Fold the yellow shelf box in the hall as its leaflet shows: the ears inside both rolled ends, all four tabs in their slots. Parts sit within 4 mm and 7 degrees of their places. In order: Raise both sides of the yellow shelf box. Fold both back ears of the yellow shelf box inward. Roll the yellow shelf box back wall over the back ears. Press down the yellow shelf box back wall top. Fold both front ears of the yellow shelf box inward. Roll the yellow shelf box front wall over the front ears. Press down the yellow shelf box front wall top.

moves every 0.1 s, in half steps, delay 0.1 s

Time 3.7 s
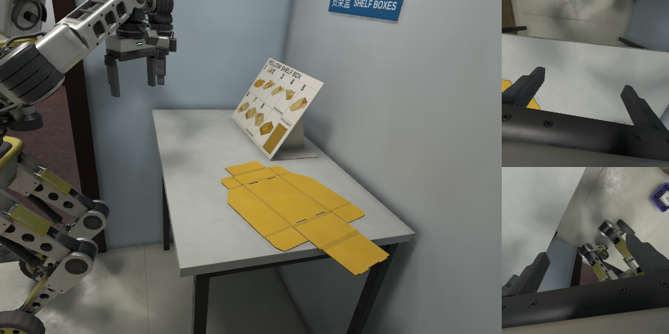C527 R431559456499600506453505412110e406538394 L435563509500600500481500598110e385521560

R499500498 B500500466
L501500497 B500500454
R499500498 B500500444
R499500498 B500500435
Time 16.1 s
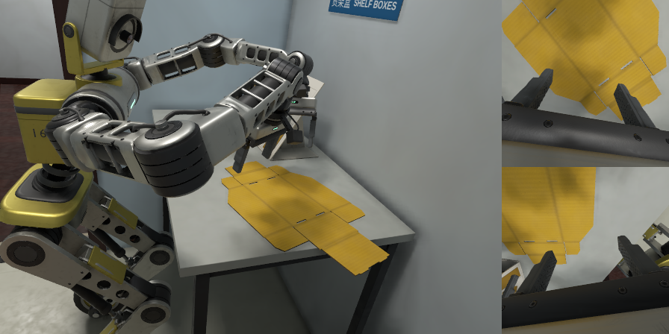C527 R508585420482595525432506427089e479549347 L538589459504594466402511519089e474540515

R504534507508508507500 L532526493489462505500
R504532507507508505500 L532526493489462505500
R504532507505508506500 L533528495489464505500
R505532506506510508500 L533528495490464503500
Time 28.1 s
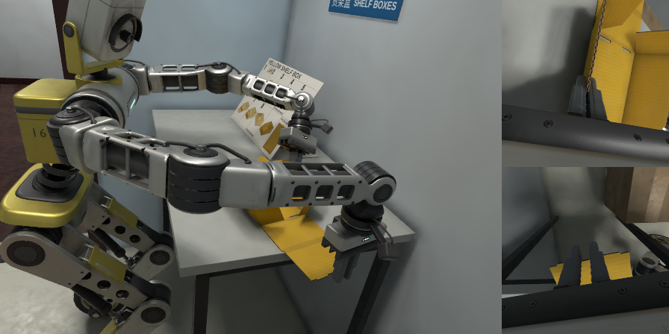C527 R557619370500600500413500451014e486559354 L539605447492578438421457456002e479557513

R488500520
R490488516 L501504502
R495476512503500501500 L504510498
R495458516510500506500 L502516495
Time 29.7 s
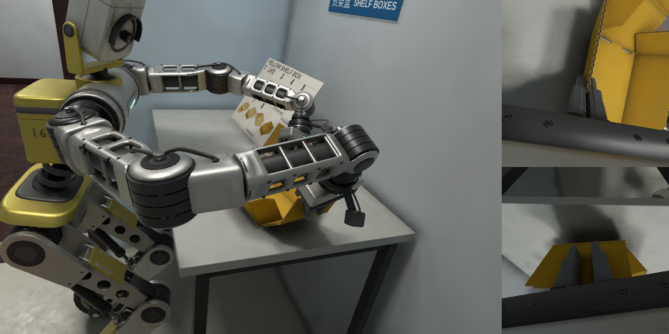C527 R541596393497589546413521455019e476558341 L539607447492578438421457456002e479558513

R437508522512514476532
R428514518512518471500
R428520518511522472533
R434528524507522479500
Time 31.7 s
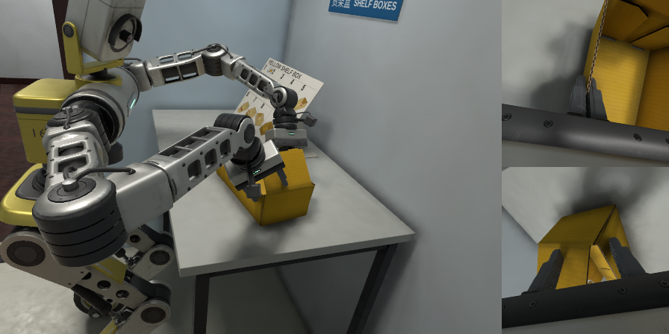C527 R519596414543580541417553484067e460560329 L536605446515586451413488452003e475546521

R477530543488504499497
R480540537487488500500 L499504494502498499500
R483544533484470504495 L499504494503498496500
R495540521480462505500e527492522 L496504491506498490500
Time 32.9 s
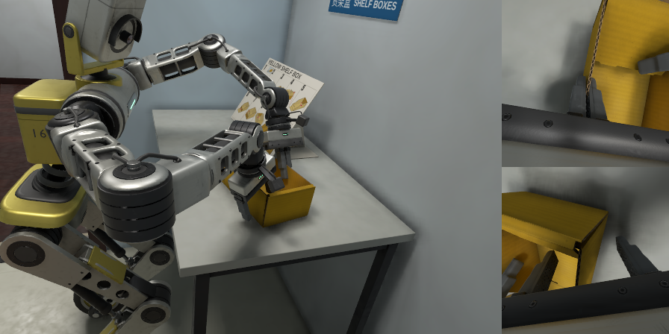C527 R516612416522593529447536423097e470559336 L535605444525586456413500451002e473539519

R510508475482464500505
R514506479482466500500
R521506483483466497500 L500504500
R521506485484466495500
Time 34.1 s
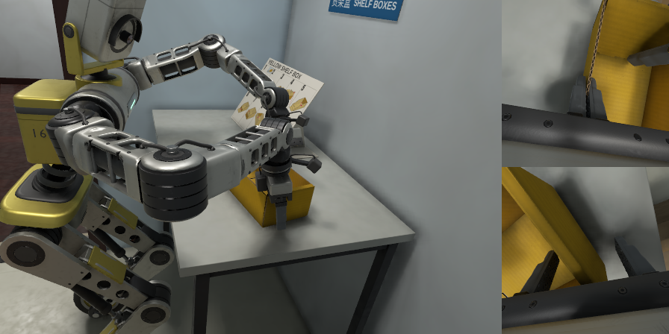C527 R527613412518598507522503402069e480556347 L534605444525586456413500451002e473539519

R513500512482468491487e515488521
R510498515482468491500
R507498514484470490481
R506500504490480494500
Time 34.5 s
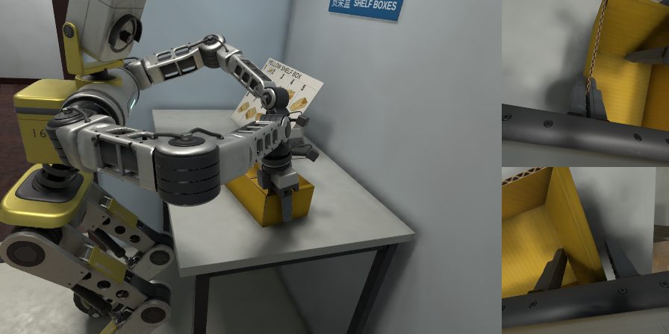C527 R529613415523597500541490409044e483554350 L534605444525586456413500451002e473539519

R507504496500492500490
R509508491505498502490
R507512492506500504490
R504516491504500503490
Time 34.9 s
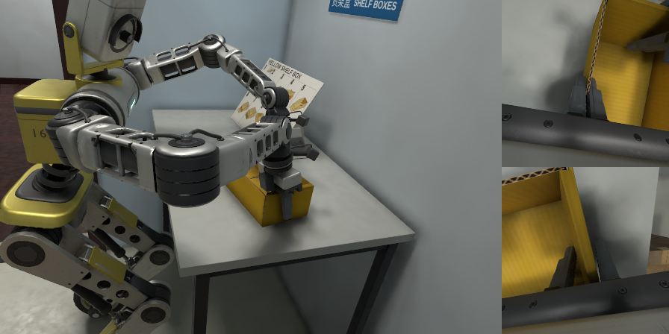C527 R531614413523597502548491413019e483555350 L534605444524586456413500451002e473539519

R501518497501500502490
R501522497
R500530500498502501497
R499540498497502499500
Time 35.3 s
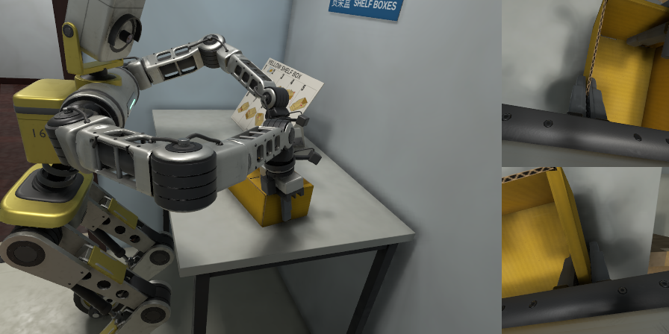C527 R531615413522597504548493413014e482556349 L534605444525586456413500451002e473539519

R499548498
R499548498
hold
hold
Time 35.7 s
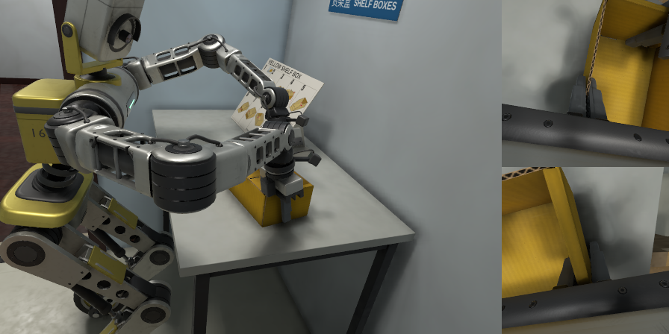C527 R531616413522597504548493412014e482557349 L534605444525586456413500451002e474539519

hold
hold
hold
hold
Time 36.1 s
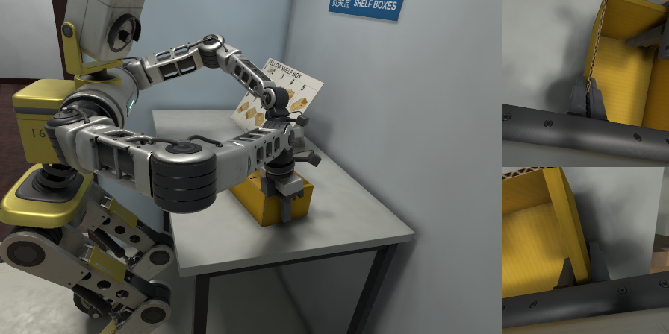C527 R531616413522597504548493412014e483557349 L534605444525586456413500451002e473539519

hold
hold
hold
hold
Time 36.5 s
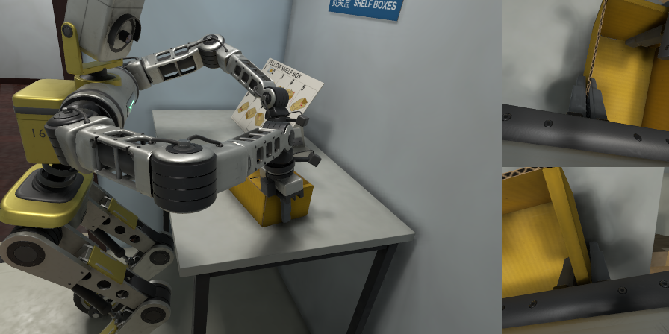C527 R531616413522597504548493412014e483557349 L534605444525586456413500451002e473539519

hold
hold
hold
hold
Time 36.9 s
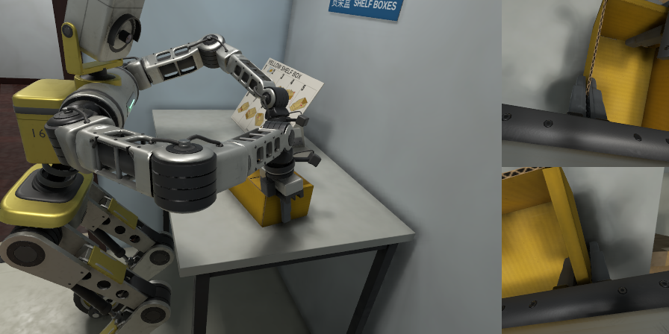C527 R531616413522598504548493412014e483557349 L534605444525586456413500451002e473539519

hold
hold
hold
hold
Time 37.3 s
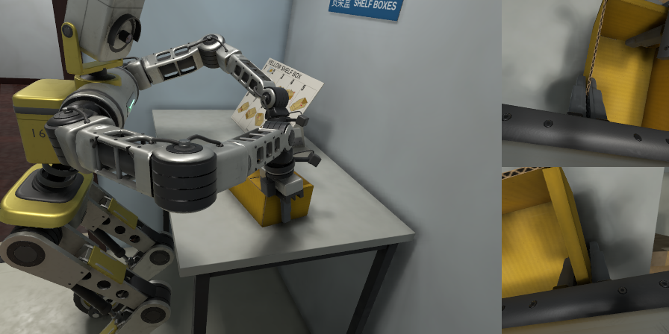C527 R531616413522598504548493412014e483557349 L534605444525586456413500451002e473539519

hold
R502544499
hold
hold
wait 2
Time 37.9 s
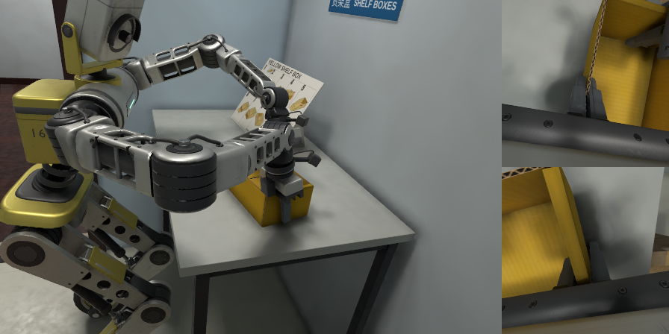C527 R531616413522598504548493412014e483557349 L534605444525586456413500451002e473539519

hold
hold
hold
hold
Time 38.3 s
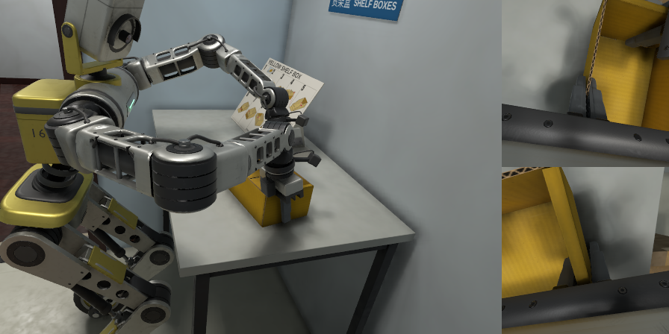C527 R531616413522598504548493412014e483557349 L534605444525586456413500451002e473539519

hold
R502518499497500499504
R500496500496502497518
R498480505494502492500
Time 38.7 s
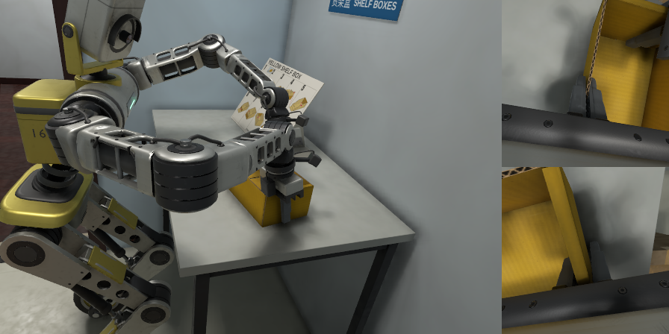C527 R531616413520598503548492413030e483556350 L534605444525586456413500451002e473539519

R495468512492502493508
R497448504488502504500
R502430490486502516500e510458529
R504420485485500523500
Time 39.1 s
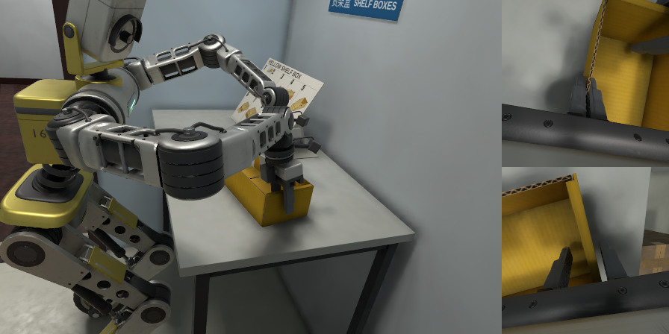C527 R530605413518598494547486413040e485550354 L534605444524586456413500451002e473539519

R503422483487500522500
R506448481492500515500
R510478479
R508510485
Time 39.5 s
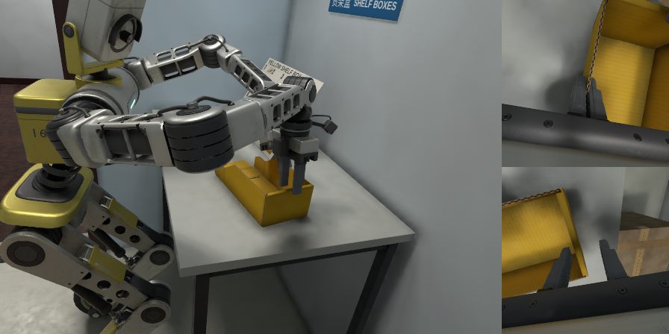C527 R531593410507599488549486414040e486545358 L534605444524586456413500451002e473539519

R505528493 L500504500503500501514
R502534499
R502534499 L504500498500500500500
hold
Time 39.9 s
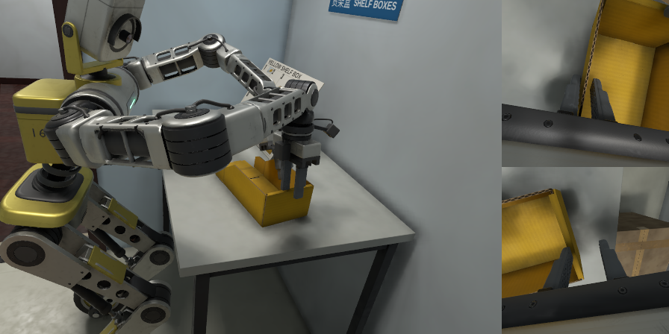C527 R532595409507599489549487414039e485547357 L534605444524587457413500451016e473539519

R501534497
hold
hold
hold
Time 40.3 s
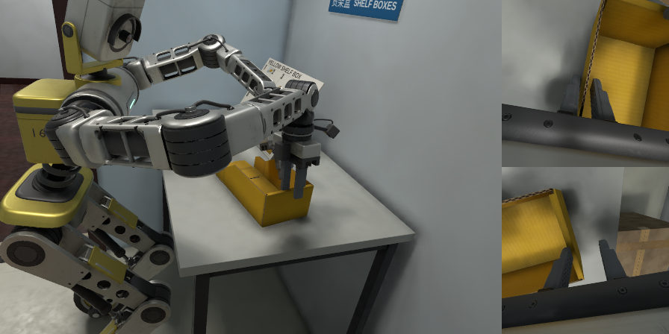C527 R532595409507599489549487414039e485547357 L534605444524587456413500451016e474539519

hold
L504504500
hold
L504504498
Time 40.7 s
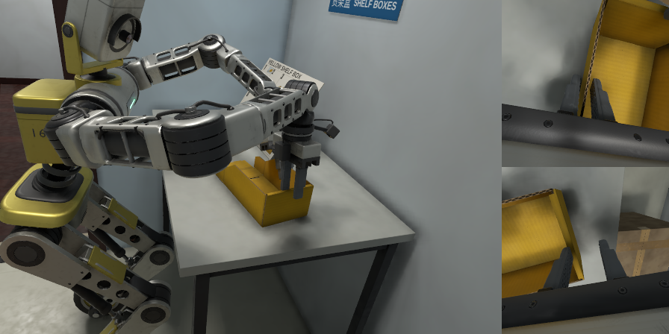C527 R532595409507599489549487414039e485547357 L534606444524587456413500451016e474539519

hold
hold
R503512496 L492488515500500500506
R502492499497502499504 L481472534502504499514
R496476509503514501500 L473460554504514494500
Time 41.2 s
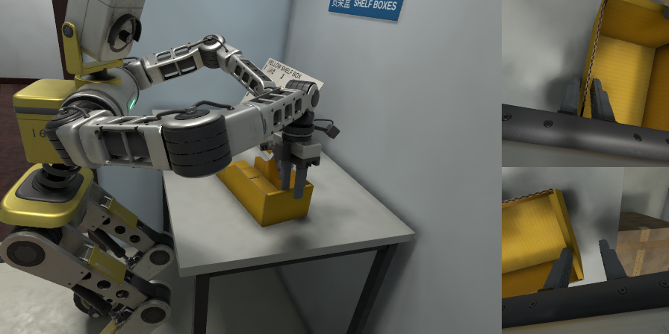C527 R532595408506599489549487414040e486547357 L533604446524587456413500451030e472537522

R488466520510526506508 L464458563508524489500
R481472530513532509500 L463466564509532487500
R476480537513534509511 L465476555511534486500
R473484545513532509500e501486511 L469484549511534486500
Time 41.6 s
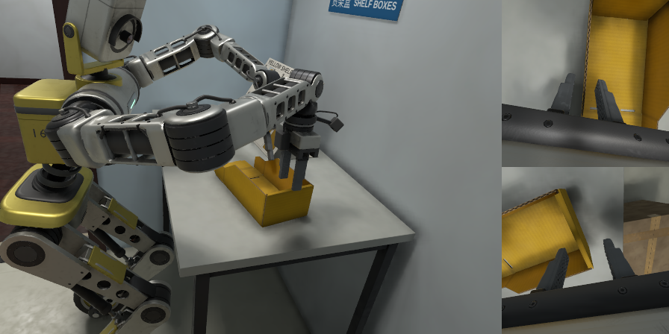C527 R530590412501600494535494406051e486545359 L527596457524587457407508465030e466534533

R469488549513532509513 L468490543512534487497
R468492552513532509500 L466496539512534487497
R466494553514532511511 L466500535511534486497
R466496553514532511500 L464504531509534487500
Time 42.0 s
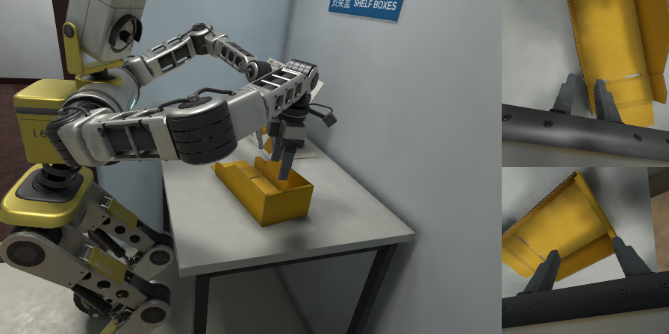C527 R523587422494600505511505401075e486543361 L520594467522588458403520491027e460534543

R464496554514534511507 L463508530509534487495
R464498554514534511500 L462512526511534486500e477506530
R463500552513532509505 L462514523511534486495e477502525
R463502552515532508500 L464518522511534486500
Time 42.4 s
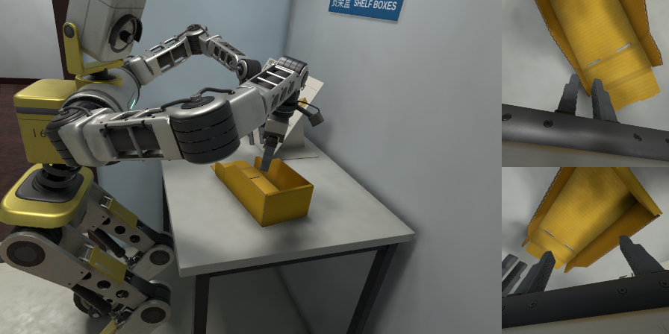C527 R515586435489598519483517403098e487543362 L511595474521589459408532521015e453536552

R462504553516532510500 L465520520511534486496
R462506550514532511500 L466522517512534487500
R462508550514532511503e498494501 L467524514512534487500
R461508551514532511500e498494501 L470530511511534486500
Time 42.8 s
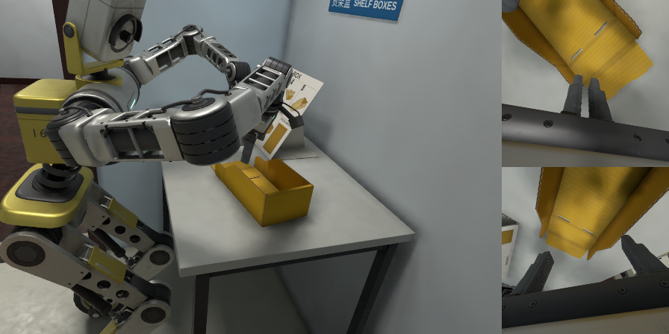C527 R507587447488594532459525412101e487543362 L504600478520590461420538546011e449538557

R461510551513534509500 L475534508509534487500
R464516549513534509500 L479538502509534487500
R465522547514532511500 L481544498511532486503
R468532543516532510500 L484548495511532486500
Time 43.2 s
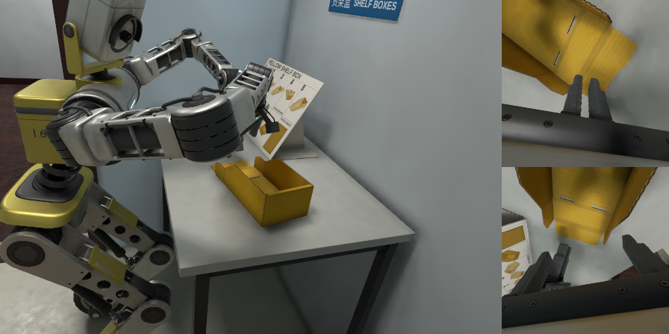C527 R500589456491590542440529426101e487543363 L499606480520590462436542565011e449541559

R473546540516532510506 L486548494509532487495e513510494
R481568534513532509500 L491542496507520492500
R492580529512530510500 L496532497503506496500
R518556531509518504503 L499520498
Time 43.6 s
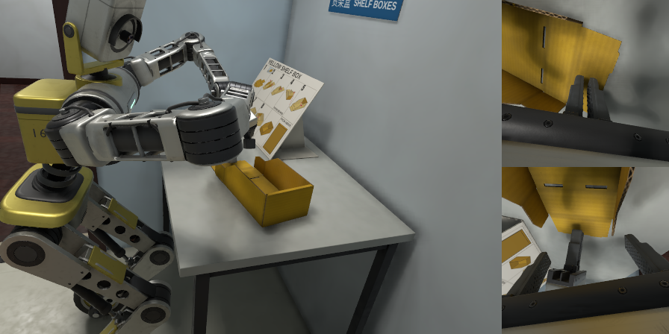C527 R494601466497584554421531448107e490547365 L496616479521591464455542579007e451544558

R545520536504506500500
R559502533500502500500e515508535
R556504523496500506500e514510538
R538512512489500519500
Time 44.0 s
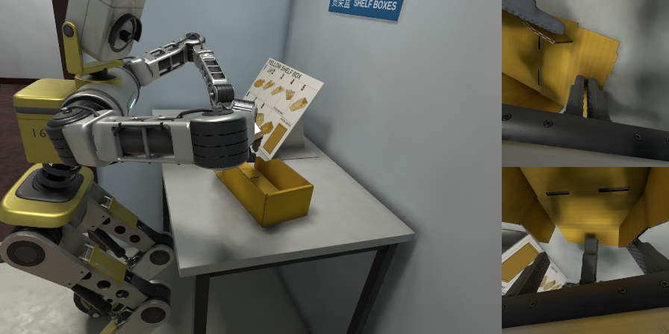C527 R503606472499583556417530453110e493550372 L496617479522590463456543579007e451544559

R514520506483500529500
R503526501481500534500
R498528496482500531486 L500512500499500503500
R482522482489500519500
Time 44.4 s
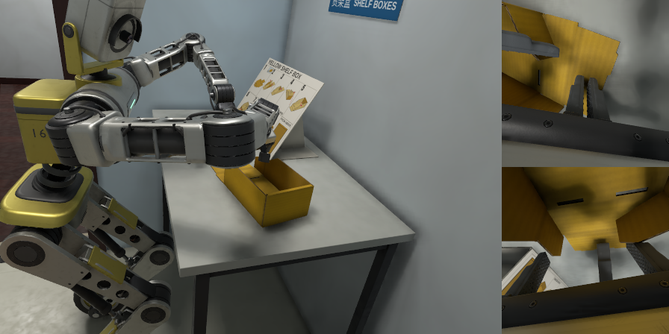C527 R506610474483586548413510451110e496554378 L496617479522590463456543579007e451544559

R468514471496500506469
R480508465
R503508465501500502477
R524508454513500507500
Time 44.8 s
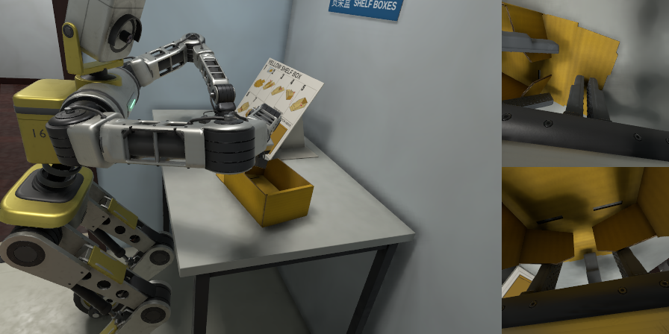C527 R502613469476587544413500451069e495555376 L496617479521590463456543579007e451544559

R535508440525500514488
R541514430532500520500
R539514436531500518497 L500510500
R525510461521500510500 L500502500
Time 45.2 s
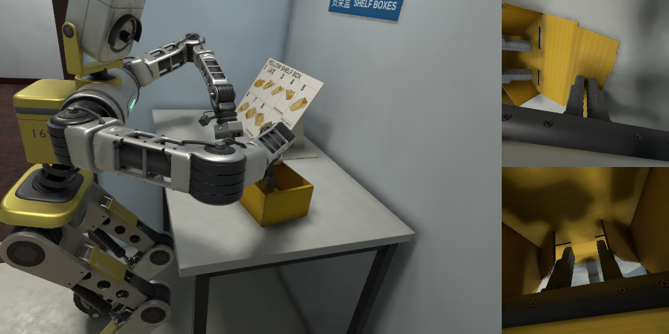C527 R508614457468577556413500451034e492565363 L496617479521590463456543579007e451544559

R509504487 L497494504
R502500499501500502500 L483494529
R500496500 L471496553
R500490500e500490500 L471502550
